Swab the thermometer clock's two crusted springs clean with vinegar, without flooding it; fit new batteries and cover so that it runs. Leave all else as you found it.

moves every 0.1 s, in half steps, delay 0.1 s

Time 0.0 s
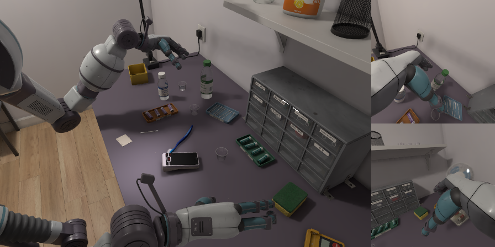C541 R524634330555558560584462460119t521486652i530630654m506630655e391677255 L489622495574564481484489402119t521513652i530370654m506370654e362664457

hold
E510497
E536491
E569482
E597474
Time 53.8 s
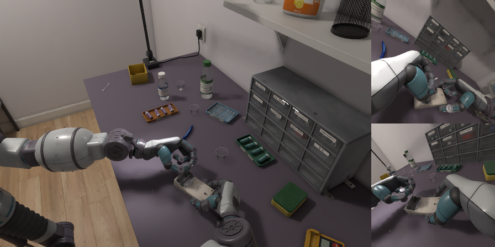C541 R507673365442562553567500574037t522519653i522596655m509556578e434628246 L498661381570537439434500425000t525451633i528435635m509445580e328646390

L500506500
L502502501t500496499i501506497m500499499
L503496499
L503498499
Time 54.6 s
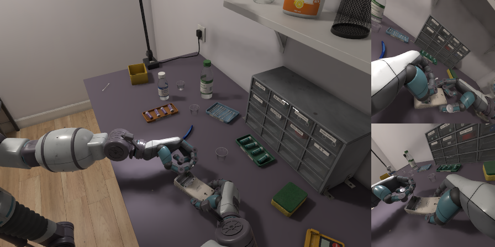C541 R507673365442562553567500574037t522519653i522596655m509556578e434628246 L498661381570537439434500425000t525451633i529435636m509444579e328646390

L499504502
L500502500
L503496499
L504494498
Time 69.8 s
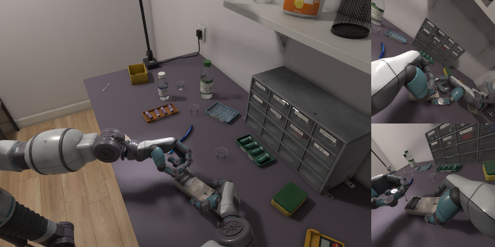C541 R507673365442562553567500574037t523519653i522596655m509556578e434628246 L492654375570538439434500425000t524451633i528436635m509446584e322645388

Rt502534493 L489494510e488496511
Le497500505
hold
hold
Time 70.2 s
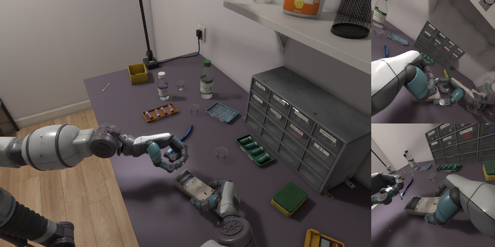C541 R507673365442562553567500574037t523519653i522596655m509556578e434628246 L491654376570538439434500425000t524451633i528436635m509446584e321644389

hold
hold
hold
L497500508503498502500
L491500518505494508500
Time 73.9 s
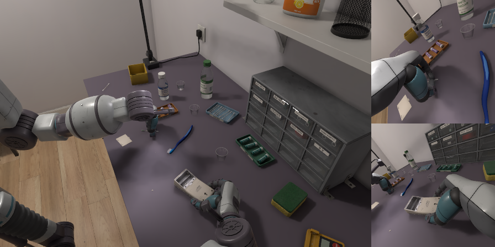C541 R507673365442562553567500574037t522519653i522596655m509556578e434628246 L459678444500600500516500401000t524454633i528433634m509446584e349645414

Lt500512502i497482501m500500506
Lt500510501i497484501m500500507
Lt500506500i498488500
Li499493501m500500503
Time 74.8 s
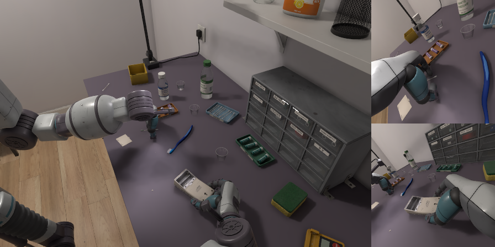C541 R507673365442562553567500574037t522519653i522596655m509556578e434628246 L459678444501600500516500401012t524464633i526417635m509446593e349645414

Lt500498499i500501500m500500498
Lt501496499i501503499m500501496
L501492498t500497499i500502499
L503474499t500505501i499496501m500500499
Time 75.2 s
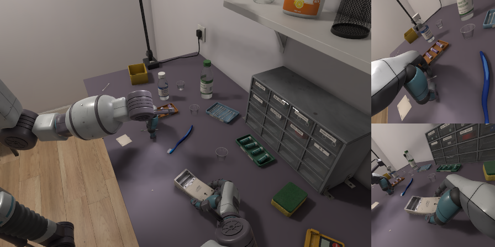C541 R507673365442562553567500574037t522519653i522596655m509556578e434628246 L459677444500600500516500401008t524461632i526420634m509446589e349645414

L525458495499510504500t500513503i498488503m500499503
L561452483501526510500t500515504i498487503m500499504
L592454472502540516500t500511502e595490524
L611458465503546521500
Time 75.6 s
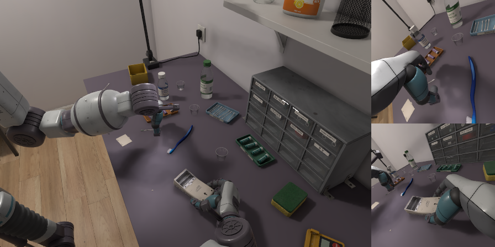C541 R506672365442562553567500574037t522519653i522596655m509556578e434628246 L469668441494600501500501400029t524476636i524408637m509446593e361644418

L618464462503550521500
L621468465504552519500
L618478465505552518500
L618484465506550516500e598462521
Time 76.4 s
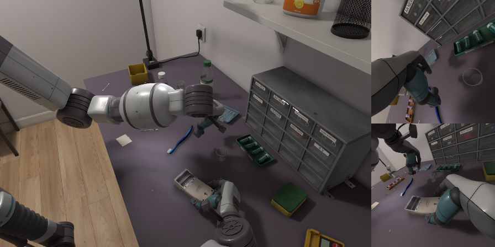C541 R507673365442562553567500574037t522519653i522596655m509556578e434628246 L518660428474593526433502426031t524477635i524407637m509446593e404629424

L622510470512552510500
L623512473514552507500e577450495
L614514476516548505500e568452494
L599512481512542503500
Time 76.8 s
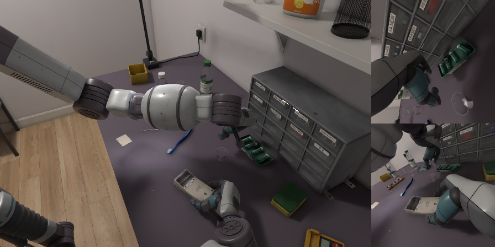C541 R507673365442562553567500574037t522519653i522596655m509556578e434628246 L543662423478587545411502454031t524477635i524407637m509446593e422619422

L575514484508532503500
L552514491503522502500
L542520499501512506500i499488501
Li498484501
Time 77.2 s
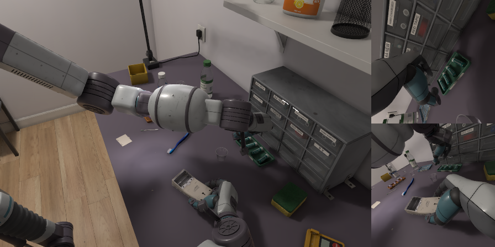C541 R505672365442562553567499574037t522519653i522596655m509556578e433628246 L552660421489584553405507470024t524477635i526421635m509446593e425616422

Li497479502
Li497475503
L523522505499498516500i496471503
Li496469502
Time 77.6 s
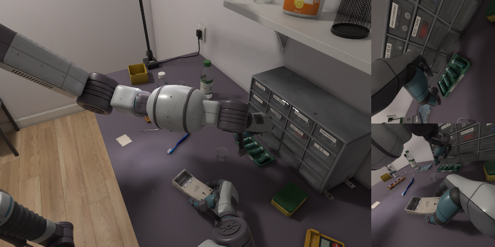C541 R505672365442562553567500574037t522519653i522596655m509556578e434628246 L553661420493584553404509472024t524477635i526420635m509446593e424617423

Li496468501
Li496467500
Li496467500
Li496466499
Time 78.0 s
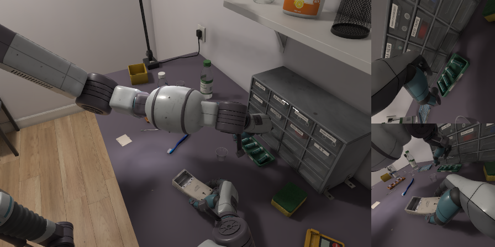C541 R505672365442562553567499574037t522519653i522596655m509556578e434628246 L552661420494584553404510473027t524477635i525414636m509446593e423617423

hold
hold
hold
R513510502 Li497468500
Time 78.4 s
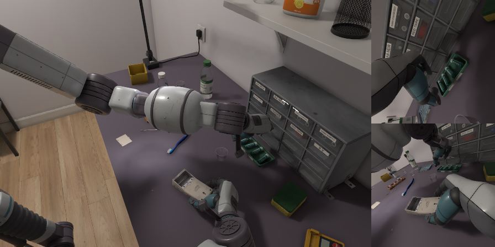C541 R505672365442562553567499574037t522519653i522596655m509556578e434628246 L552661420494584554404510473028t524477635i525412636m509446593e423618424

R515514503t504534493
R517516504
hold
hold
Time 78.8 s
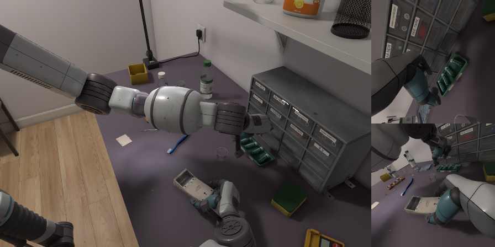C541 R507672365442562553567499574037t523519653i522596655m509556578e434628247 L552661420494584554404510473029t524477635i524411637m509446593e422618424

hold
L524516504t500497498i499487499
L513514499497494519500t500494498i500499499
L502514489493492517500t500491498i501506498
L490514475488490514500t500490499i501505499
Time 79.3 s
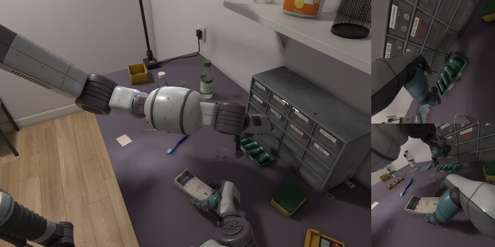C541 R507673365442562553567499574037t523519653i522596655m509556578e435628247 L552661419493584553404509473025t524474634i525411636m509446593e423618423

L493512460476486508500t500491500i501505500
L503500447465482499500i501505500
L512498446462482492500t500501500i500505500e509504468
L512502453465484491500t500502500i500504500
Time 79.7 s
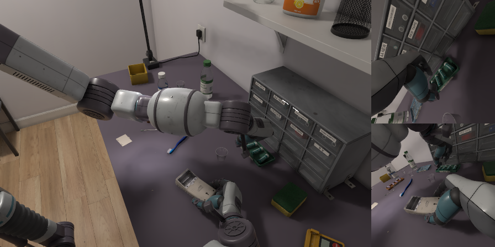C541 R508673365442562553567499574037t524518653i523596655m509556578e434628247 L551663409488593535407502463012t524464633i526417635m509446593e424619416

R500506500 L509502468474488492500t500501500
L504500479483492496500t500502500
L502500489492496497500t500498499i500503499m500500498
Lt500499500i500500499m499500500
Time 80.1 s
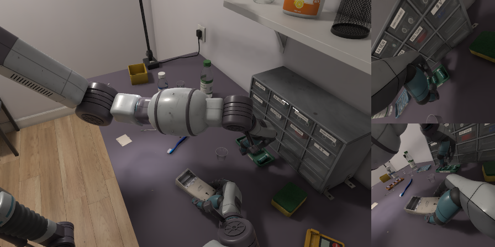C541 R508673365442562554567499574037t524518653i523596655m509556578e434628247 L553664402490598519410499456013t524466633i526420635m509446593e423620413

Lt500499500i500501500
Lt500498500i500499500m500500501
Li500499501
hold
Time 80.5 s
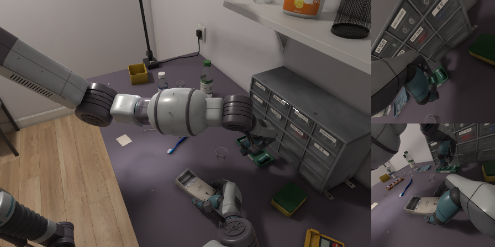C541 R508673365442562554567499574037t524518653i523596655m509556578e434628247 L553664402491598518410500456011t524464633i526421635m508446593e423620413

hold
hold
Rt501535492
hold
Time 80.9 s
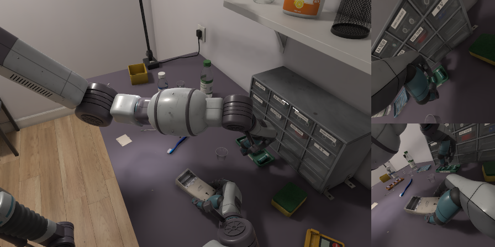C541 R508673365442562554567499574037t524518653i523596655m509556578e434628247 L553664402491598518410500456010t524463633i526420636m509446593e423620413

hold
hold
hold
hold
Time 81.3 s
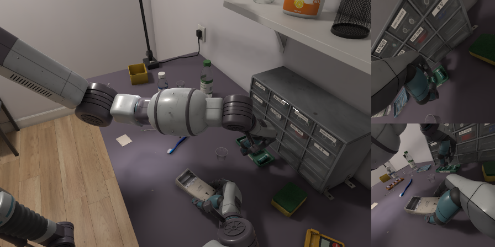C541 R508673365442562554567499574037t524518653i523596655m509556578e434628247 L553664402491598518410500456010t524463633i526420636m509446593e423620413

hold
hold
hold
hold
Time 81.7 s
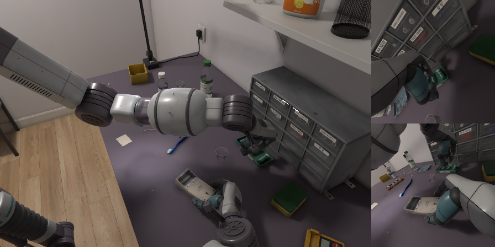C541 R508673365442562554567499574037t524518653i523596655m509556578e434628247 L553664402491598518410500456010t524463633i526420636m509446593e423620413

hold
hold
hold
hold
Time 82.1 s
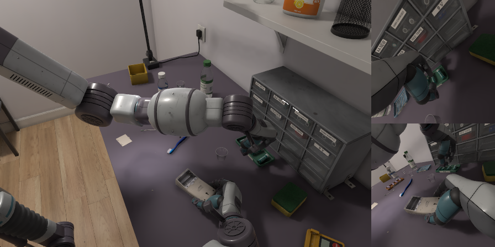C541 R508673365442562554567499574037t524518653i523596655m509556578e434628247 L553664402491598518410500456010t524463633i526420636m509446593e423620413

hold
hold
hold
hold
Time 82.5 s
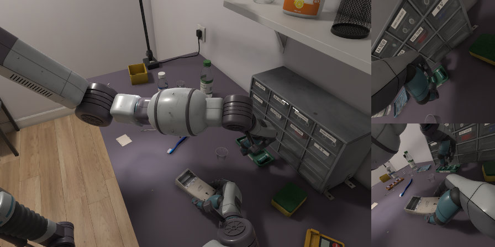C541 R508673365442562554567499574037t524518653i523596655m509556578e434628247 L553664402491598518410500456010t524463633i526420636m509446593e423620413

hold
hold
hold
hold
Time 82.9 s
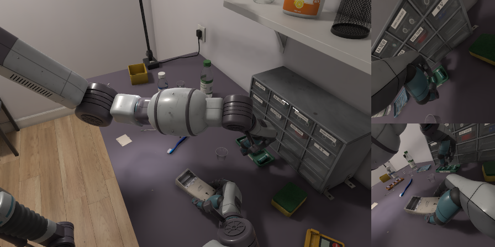C541 R508673365442562554567499574037t524518653i523596655m509556578e434628247 L553664402491598518410500456010t524463633i526420636m509446593e423620413

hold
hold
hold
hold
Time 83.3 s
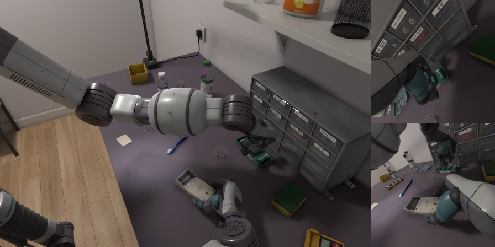C541 R508673365442562553567499574037t524518653i523596655m509556578e434628247 L553664402491598518410500456010t524463633i526420636m509446593e423620413

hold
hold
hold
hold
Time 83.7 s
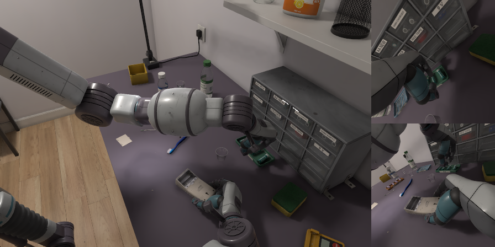C541 R508673365442562553567499574037t524518653i523596655m509556578e434628247 L553664402491598518410500456010t524463633i526420636m509446593e423620413

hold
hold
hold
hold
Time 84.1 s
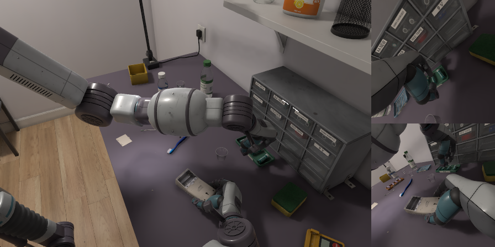C541 R508673365442562553567499574037t524518653i523596655m509556578e434628247 L553664402491598518410500456010t524463633i526420636m509446593e423620413

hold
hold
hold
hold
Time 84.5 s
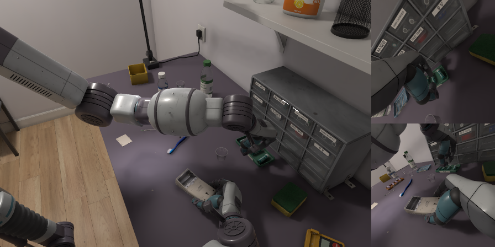C541 R508673365442562553567499574037t524518653i523596655m509556578e434628247 L553664402491598518410500456010t524463633i526420636m509446593e423620413

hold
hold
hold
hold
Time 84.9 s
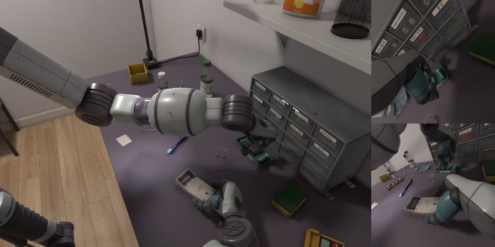C541 R508673365442562553567499574037t524518653i523596655m509556578e434628247 L553664402491598518410500456010t524463633i526420636m509446593e423620413

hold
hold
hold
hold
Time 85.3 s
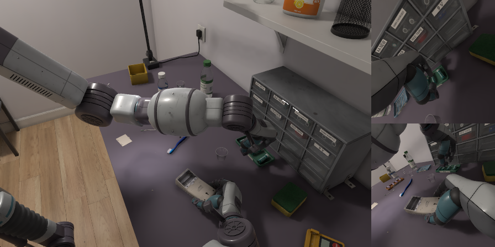C541 R508673365442562553567499574037t524518653i523596655m509556578e434628247 L553664402491598518410500456010t524463633i526420636m509446593e423620413

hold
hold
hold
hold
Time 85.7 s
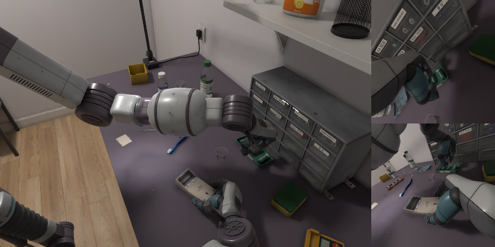C541 R508673365442562553567499574037t524518653i523596655m509556578e434628247 L553664402491598518410500456010t524463633i526420636m509446593e423620413

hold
Rt500535493
hold
hold
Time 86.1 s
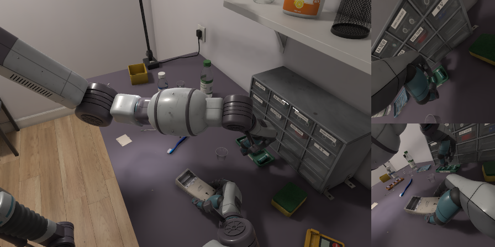C541 R508673365442562553567499574037t524518653i523596655m509556578e434628247 L553664402491598518410500456010t524463633i526420636m509446593e423620413

hold
hold
hold
hold
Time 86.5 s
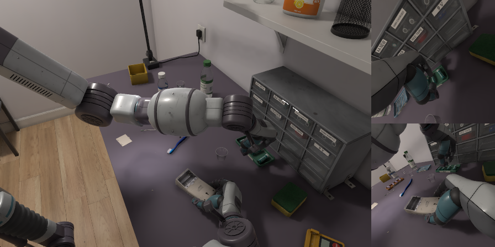C541 R508673365442562553567499574037t523518654i523596655m509556578e435628247 L553664402491598518410500456010t524463633i526420636m509446593e423620413

hold
hold
hold
hold
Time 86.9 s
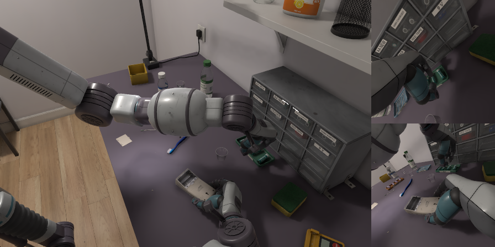C541 R508673365442562553567499574037t523518654i523596655m509556578e435628247 L553664402491598518410500456010t524463633i526420636m509446593e423620413

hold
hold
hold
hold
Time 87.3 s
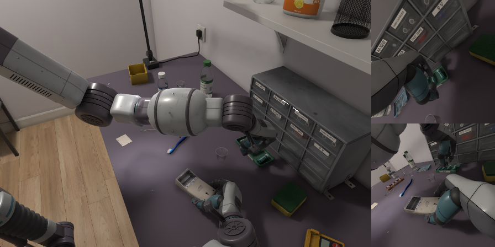C541 R508673365442562553567499574037t523518654i523596655m509556578e435628247 L553664402491598518410500456010t524463633i526420636m509446593e423620413

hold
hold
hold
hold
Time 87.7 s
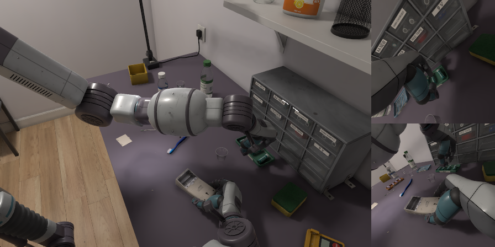C541 R508673365442562553567499574037t523518654i523596655m509556578e435628247 L553664402491598518410500456010t524463633i526420636m509446593e423620413

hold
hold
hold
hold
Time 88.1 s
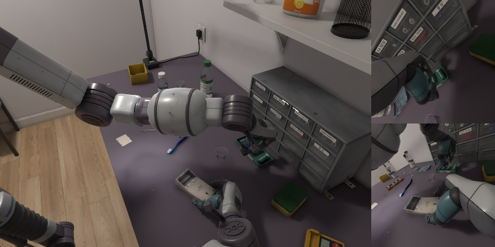C541 R508673365442562553567499574037t523518654i523596655m509556578e435628247 L553664402491598518410500456010t524463633i526420636m509446593e423620413

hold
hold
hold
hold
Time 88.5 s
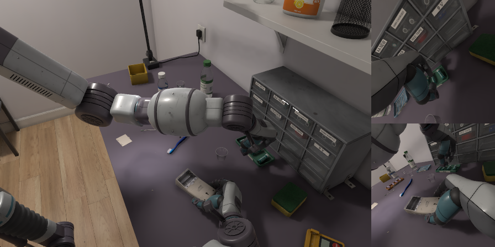C541 R508673365442562553567499574037t523518654i523596655m509556578e435628247 L553664402491598518410500456010t524463633i526420636m509446593e423620413

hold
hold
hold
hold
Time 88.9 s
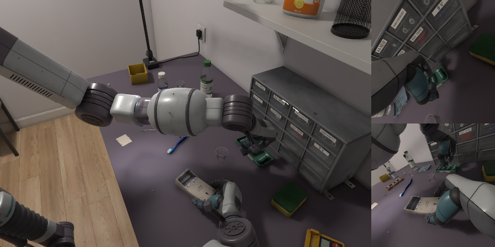C541 R508673365442562553567499574037t523518654i523596655m509556578e435628247 L553664402491598518410500456010t524463633i526420636m509446593e423620413

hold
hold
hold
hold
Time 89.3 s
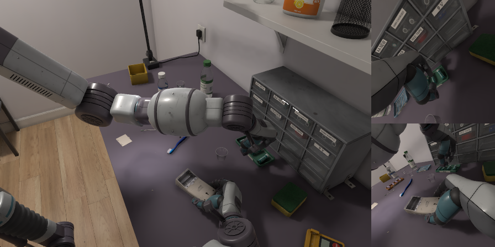C541 R508673365442562553567499574037t523518654i523596655m509556578e435628247 L553664402491598518410500456010t524463633i526420636m509446593e423620413

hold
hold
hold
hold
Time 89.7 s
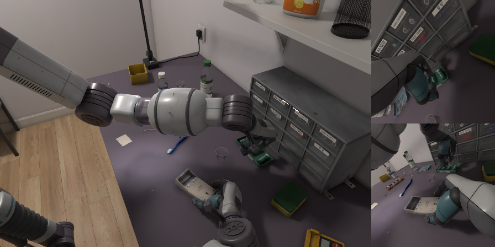C541 R508673365442562553567499574037t523518654i523596655m509556578e435628247 L553664402491598518410500456010t524463633i526420636m509446593e423620413

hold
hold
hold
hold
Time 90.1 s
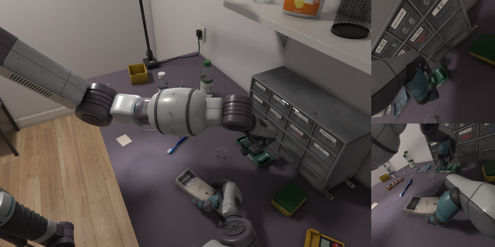C541 R508673365442562553567499574037t523518654i523596655m509556578e435628247 L553664402491598518410500456010t524463633i526420636m509446593e423620413

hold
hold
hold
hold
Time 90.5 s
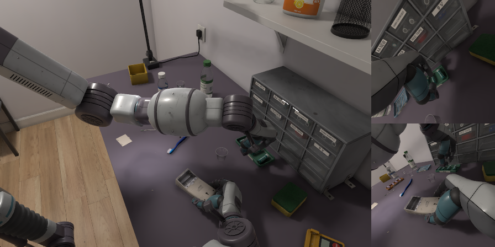C541 R508673365442562553567499574037t523518654i523596655m509556578e435628247 L553664402491598518410500456010t524463633i526420636m509446593e423620413

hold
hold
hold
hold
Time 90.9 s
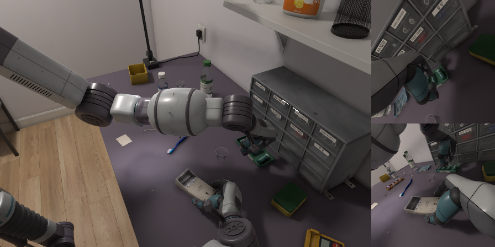C541 R508673365442562553567499574037t523518654i523596655m509556578e435628247 L553664402491598518410500456010t524463633i526420636m509446593e423620413

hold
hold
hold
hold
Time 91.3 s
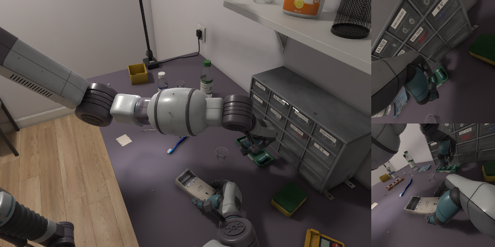C541 R508673365442562553567499574037t523518654i523596655m509556578e435628247 L553664402491598518410500456010t524463633i526420636m509446593e423620413

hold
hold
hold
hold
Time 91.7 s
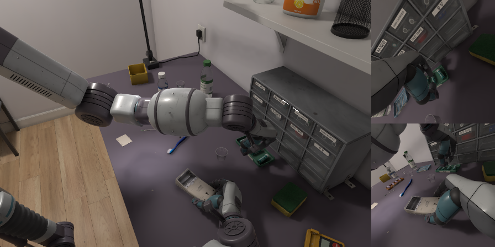C541 R508673365442562553567499574037t523518654i523596655m509556578e435628247 L553664402491598518410500456010t524463633i526420636m509446593e423620413

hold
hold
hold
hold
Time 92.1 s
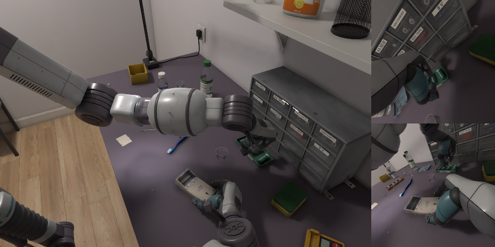C541 R508673365442562553567499574037t523518654i523596655m509556578e435628247 L553664402491598518410500456010t524463633i526420636m509446593e423620413

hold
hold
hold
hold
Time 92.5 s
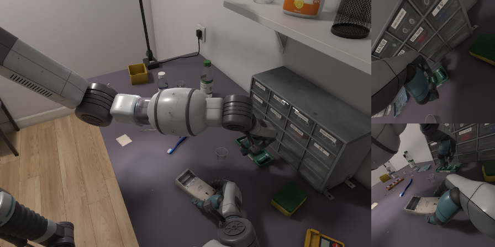C541 R508673365442562553567499574037t523518654i523596655m509556578e435628247 L553664402491598518410500456010t524463633i526420636m509446593e423620413

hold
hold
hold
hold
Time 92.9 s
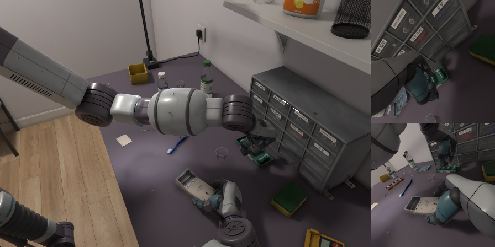C541 R508673365442562553567499574037t523518654i523596655m509556578e435628247 L553664402491598518410500456010t524463633i526420636m509446593e423620413

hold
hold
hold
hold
